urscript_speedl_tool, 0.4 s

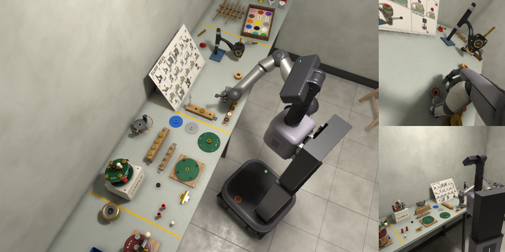R 211 1496 1056, -20 98 4, 18 0 98, 22, tips 13 15 91, 14 63 92, 5 36 63, -8 34 56. Base. Camera 1515, 0 87 50, 100 0 0

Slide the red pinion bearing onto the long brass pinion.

speedl(in_tool([-0.009, -0.001, 0.043, 0.00, 0.00, 0.00]), a=5)
rq_move(186)
set_thumb([0.000, 0.000, 0.000])
set_index([0.000, 0.000, 0.000])
set_middle([0.000, 0.000, 0.000])
set_ring([0.000, 0.000, 0.000])
set_base([0.000, 0.000, 0.000])
